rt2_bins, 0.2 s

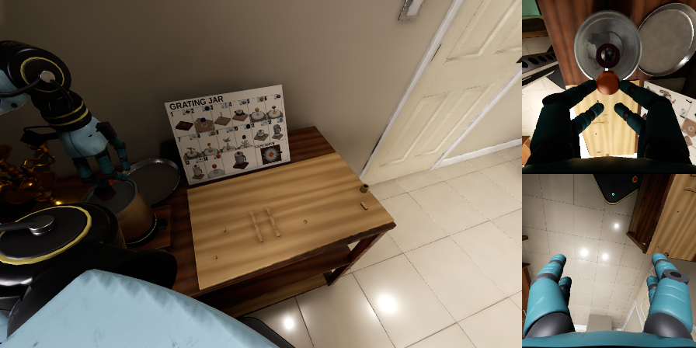R 365 -298 491, 0 0 -100, 48 88 0, 112, tips 19 -66 131, 19 66 131, -19 66 131, -19 -66 131. L 198 481 283, 1 -1 -100, 70 72 0, 27, tips 19 20 131, 19 -23 131, -19 -15 130, -19 16 130. Base. Head 33 49. Camera 116 43 627, 55 36 -75, 54 -84 0

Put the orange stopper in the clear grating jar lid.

0 128 128 128 128 128 128 0 128 128 128 128 128 128 128 128 128 128 128 128 121 134 120 128 128 128 227 128 128 128 128 128 128 128 128 128 128 128 128 128 128 128 128 128
